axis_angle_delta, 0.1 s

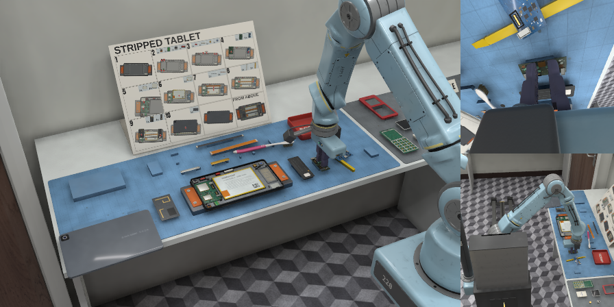R 99 -454 21, 0 0 -100, 0 100 0, 13. Base. Camera 740 480 877, -30 -74 -60, -92 39 -2

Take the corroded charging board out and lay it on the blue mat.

position: 0.0 0.0 -0.1; rotation: 0.80 0.60 -0.06 0.1; gripper: 2.3
base: 0.0 0.0 0.0
